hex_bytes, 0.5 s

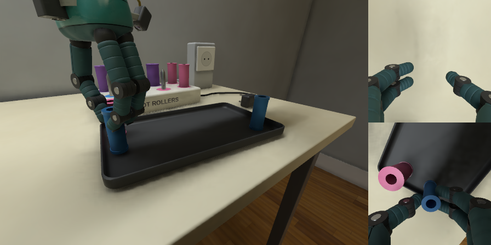R -95 74 195, 0 100 0, 87 0 -49, 16, tips 0 -17 145, 12 16 147, -12 16 146. L -421 -12 62, 2 100 1, -54 0 84, 46, tips 0 32 146, 12 -31 147, -12 -31 147. Base. Head -33 24. Camera 938, 0 41 91, 100 0 0

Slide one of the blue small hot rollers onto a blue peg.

8217D14987E680E7FFFCC800800800800800800800800800800800800800800800A2E800800800800800800800800800800800800800800
